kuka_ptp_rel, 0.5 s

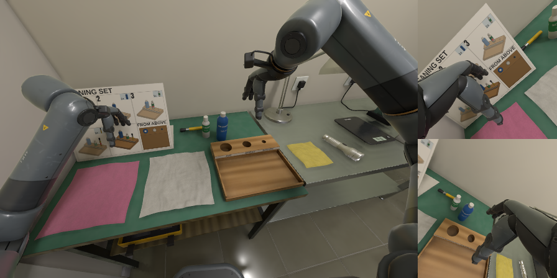R joints 66 70 -27 108 -108 97 -135, 526 -169 276, 0 0 -100, 100 0 0, 96, tips 17 -13 122, 29 106 124, 6 107 125, -18 107 121. L joints 24 52 -1 125 47 -99 33, 549 305 164, 0 0 -100, -100 0 0, 96, tips 17 13 122, 29 -106 123, 6 -107 125, -18 -107 121. Torso joints 538. Camera 133 -5 498, 73 -4 -68, -6 -100 0

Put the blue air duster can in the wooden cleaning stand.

R: PTP_REL {A1 -0.37, A2 0.30, A3 0.23, A4 0.02, A5 0.17, A6 -0.25, A7 -0.19}
L: PTP_REL {A1 0.25, A2 -0.01, A3 -0.30, A4 0.06, A5 -0.12, A6 -0.14, A7 0.21}
